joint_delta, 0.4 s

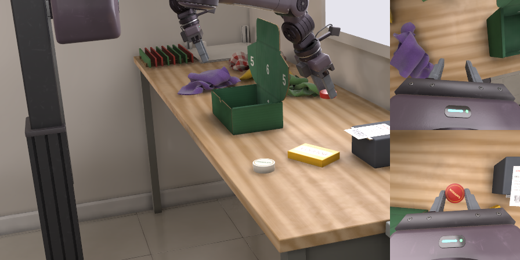R joints 82 50 -96 76 -51 -8 108, 655 -301 136, 43 9 -90, 12 -99 -5, 44. L joints 50 68 -58 120 -73 -21 115, 453 244 153, 30 -14 -94, -29 -95 5, 50. Torso joints 839. Base. Camera -52 -1795 585, 20 93 -31, 97 -24 -7

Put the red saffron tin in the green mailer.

R463739498735581576455492 L500499499498500499499500 B500500500
